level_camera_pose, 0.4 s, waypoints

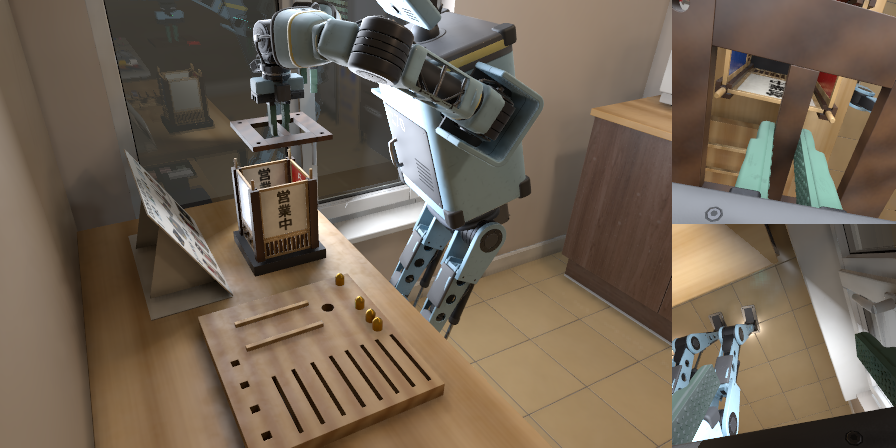R -92 411 1636, 0 100 0, -31 0 95, 110. L -136 394 1152, -1 100 0, 91 1 42, 17. Base. Camera 757, -1 49 87, 100 1 0
R477603659500600500469500595110 L466598538499600500591501542017 B500500500

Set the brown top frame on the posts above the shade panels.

L459615549500600499590501543000
